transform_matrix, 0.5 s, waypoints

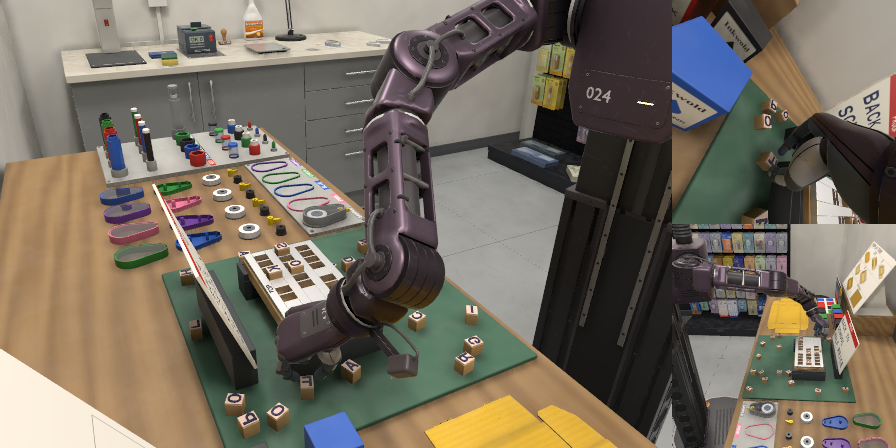R 590 -91 43, -20 -28 -94, 82 -57 0, 9, tips 13 24 104, 13 54 105, 6 37 61, -8 34 55, -18 33 49. Base. Camera 867 297 491, -57 -68 -46, -77 64 0
matrix: 0.531 0.823 -0.201 0.590 0.772 -0.568 -0.284 -0.091 -0.348 -0.005 -0.937 0.043; gripper: 0.009; thumb: 0.013 0.024 0.104; index: 0.013 0.054 0.105; middle: 0.006 0.037 0.061; ring: -0.008 0.034 0.055; little: -0.018 0.033 0.049
base: 0.000 0.000 0.000

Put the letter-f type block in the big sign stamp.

matrix: 0.532 0.823 -0.200 0.590 0.773 -0.568 -0.283 -0.091 -0.347 -0.004 -0.938 0.029; gripper: 0.012; thumb: 0.012 0.022 0.105; index: 0.012 0.056 0.106; middle: 0.006 0.037 0.062; ring: -0.008 0.034 0.056; little: -0.018 0.033 0.050
